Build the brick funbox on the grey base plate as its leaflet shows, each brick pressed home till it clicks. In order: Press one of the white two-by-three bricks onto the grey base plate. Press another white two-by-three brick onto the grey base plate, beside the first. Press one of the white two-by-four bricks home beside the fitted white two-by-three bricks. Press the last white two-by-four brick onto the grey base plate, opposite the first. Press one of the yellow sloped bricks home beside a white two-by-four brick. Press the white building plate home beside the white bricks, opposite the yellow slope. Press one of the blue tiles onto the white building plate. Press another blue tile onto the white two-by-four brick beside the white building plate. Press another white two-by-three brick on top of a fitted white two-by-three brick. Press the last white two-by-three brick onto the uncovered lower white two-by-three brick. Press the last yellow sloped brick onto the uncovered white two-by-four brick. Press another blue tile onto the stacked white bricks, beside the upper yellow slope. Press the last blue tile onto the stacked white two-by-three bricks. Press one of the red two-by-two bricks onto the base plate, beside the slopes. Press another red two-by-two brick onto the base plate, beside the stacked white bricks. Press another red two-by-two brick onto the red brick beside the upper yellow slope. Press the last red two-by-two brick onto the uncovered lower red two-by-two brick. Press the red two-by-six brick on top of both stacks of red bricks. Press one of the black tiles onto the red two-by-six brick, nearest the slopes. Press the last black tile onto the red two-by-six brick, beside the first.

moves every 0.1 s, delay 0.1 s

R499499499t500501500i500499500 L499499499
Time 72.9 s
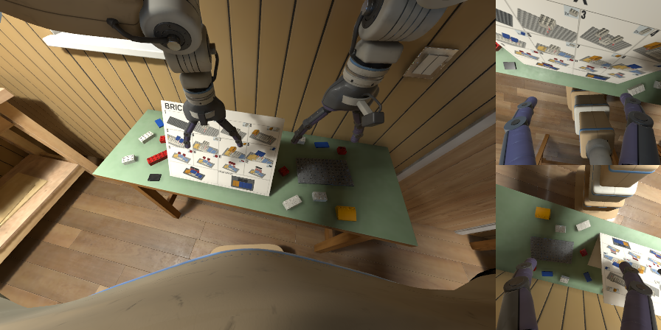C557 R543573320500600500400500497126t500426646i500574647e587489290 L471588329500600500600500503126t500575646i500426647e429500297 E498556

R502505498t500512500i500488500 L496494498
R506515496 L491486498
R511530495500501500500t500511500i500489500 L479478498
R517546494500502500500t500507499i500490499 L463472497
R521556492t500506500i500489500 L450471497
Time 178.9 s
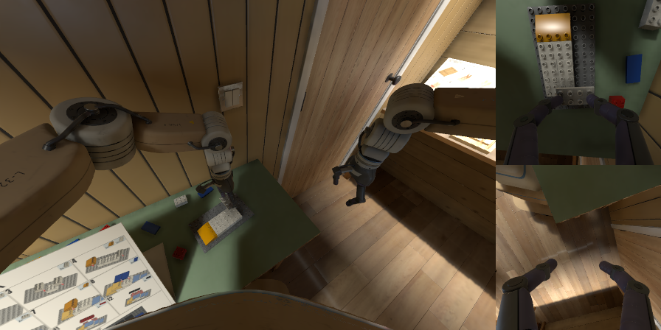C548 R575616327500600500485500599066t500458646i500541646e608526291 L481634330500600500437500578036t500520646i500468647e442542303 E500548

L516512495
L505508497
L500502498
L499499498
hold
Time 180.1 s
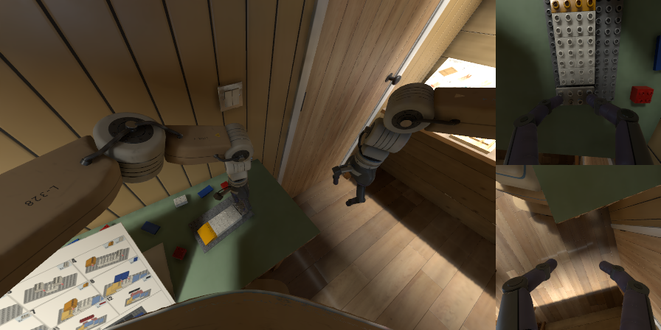C548 R575616327500600500485500599066t500458646i500541646e608526291 L488642329500600500437500577036t500520646i500468647e450548300 E500548

L498508498
L497505498
L497503498
L498501498
hold
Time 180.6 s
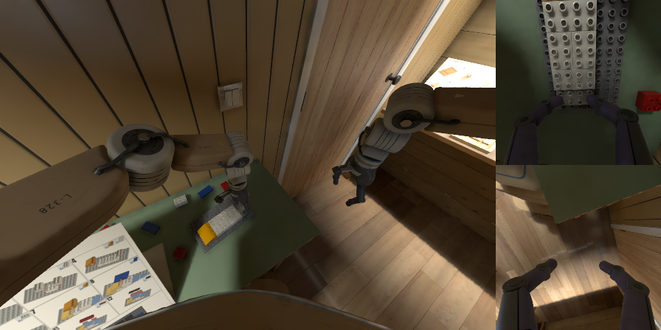C548 R575616327500600500485500599066t500458646i500541646e608526291 L487646329500600500437500577036t500520646i500468647e450550300 E500548

hold
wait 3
L499502499
L499506499
L499508498
L499510498
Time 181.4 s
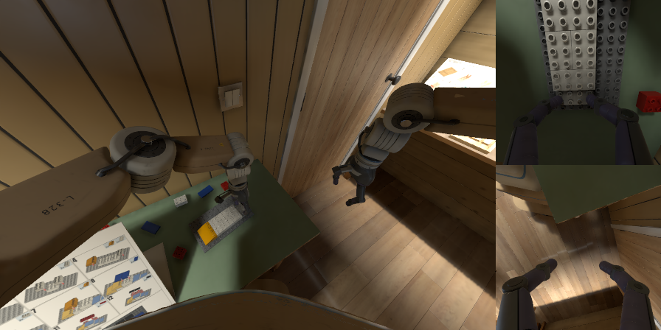C548 R575616327500600500485500599066t500458646i500541646e608526292 L487647330500600500437500577036t500520646i500467647e451551300 E500548

L499510498502500501500
L499511498
L499511498499500499500
L499510498497500498500
L499505498499500499500
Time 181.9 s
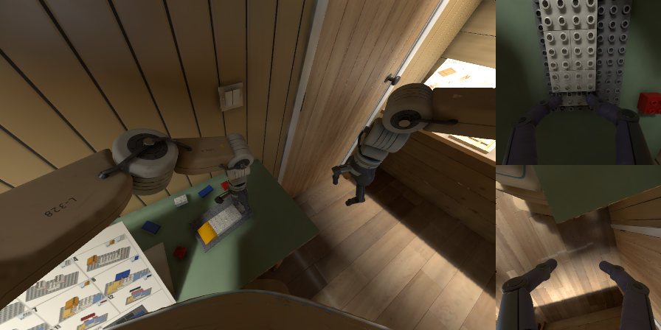C548 R575616328500600500485500599066t500458646i500541646e608526292 L487647331501600499437502577037t500519645i500466646e451551300 E500548

L500499497501500501500
L500498497502500501500
hold
hold
hold
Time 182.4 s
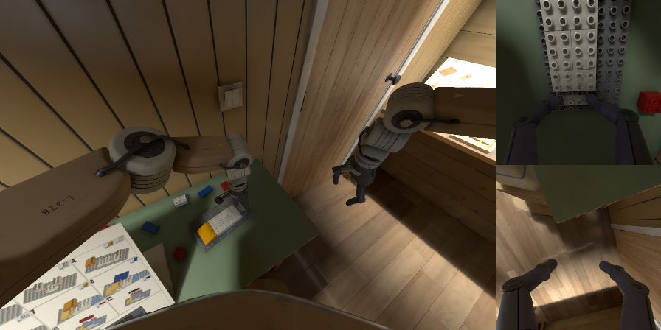C548 R575616327500600500485500599066t500458646i500541646e608526291 L487647330500600500437500577036t500520646i500467647e450551300 E500548

hold
L499498498t500499499i500509498
Lt500513501i500498500
L498497498t500522500i500490500
L498493498t500523500i500486500
L498490498i500489500
L499487498t500505500i500495500
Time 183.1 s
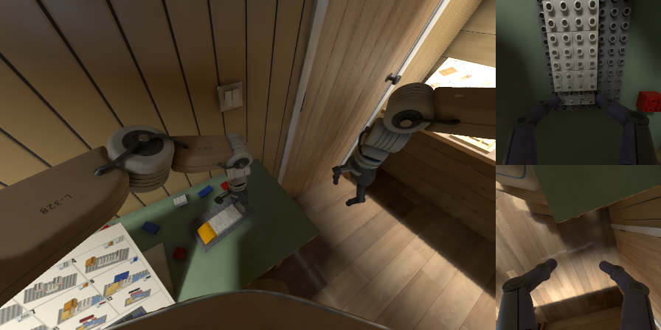C548 R575616327500600500485500599066t500458646i500541646e608526291 L487645330500600500437500577066t500542646i500459647e449549300 E500548

L498486499500499500500
L494484501500495500500
L488483504500489499500
L479486508501480498500
L471489513502471498500
